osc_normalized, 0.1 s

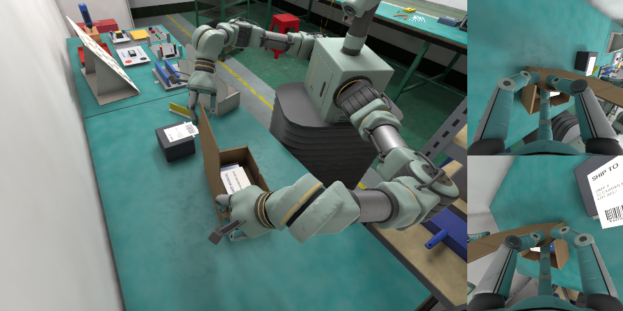R 562 202 186, 18 59 -79, -51 -63 -59, 10, tips 0 -9 147, 16 9 147, -10 6 147. L 489 531 186, 42 -45 -79, 73 -35 59, 13, tips 0 11 147, 16 -9 147, -12 -7 147. Base. Camera 511 802 655, -8 -69 -72, -100 8 3

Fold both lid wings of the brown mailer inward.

[-0.023, -0.001, -0.001, 0.005, 0.021, -0.041, 0.95, 0.000, 0.014, -0.012, -0.040, -0.025, -0.014, 0.024, -0.013, -0.019, -0.018, -0.009, 0.000, -0.017, 0.020, 0.042, 0.89, 0.000, -0.010, 0.000, 0.000, 0.000, 0.000, 0.010, 0.002, 0.001, 0.000, 0.000, 0.000]
